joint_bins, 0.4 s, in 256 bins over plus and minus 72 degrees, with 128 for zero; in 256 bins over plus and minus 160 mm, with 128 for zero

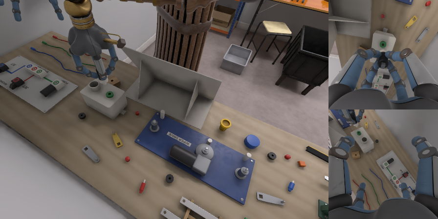R joints -2 2 -6 110 40 -94 62, 567 10 337, 12 66 -74, 75 -55 -37, 195, tips 0 -110 179, 109 0 179, 0 109 179, -109 0 179. L joints -81 -45 54 119 35 -88 -52, 418 323 219, 0 0 -100, -3 100 0, 24, tips 0 21 178, 22 0 179, 0 -22 178, -22 0 178. Torso joints 681. Base. Camera 430 844 644, -29 -51 -81, -90 44 4

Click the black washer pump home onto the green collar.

128 128 128 128 128 128 128 255 128 128 128 128 128 128 128 128 128 128 128 128 129 127 127 128 128 129 127 11 128 128 128 128 128 128 128 128 128 128 128 128 128 128 128 128
